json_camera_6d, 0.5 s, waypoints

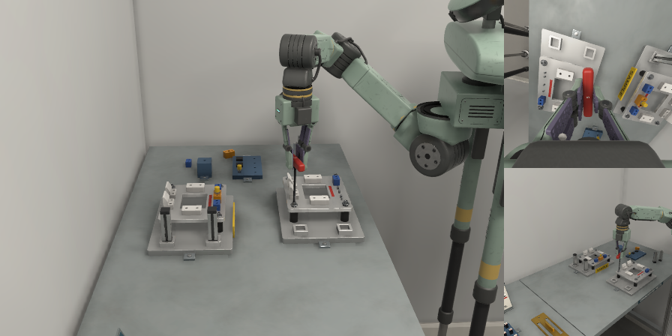R 97 -17 1277, 0 92 40, -96 12 -26, 14. Base. Camera 669, -1 -92 -40
{"arm": {"position": [0.097, -0.017, 1.277], "rotation": [0.285, 0.383, -0.879, -0.958, 0.118, -0.259], "gripper": 0.014}, "base": [0.000, 0.000, 0.000]}

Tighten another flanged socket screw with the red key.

{"arm": {"position": [0.097, -0.024, 1.274], "rotation": [0.349, 0.374, -0.859, -0.937, 0.145, -0.317], "gripper": 0.000}, "base": [0.000, 0.000, 0.000]}
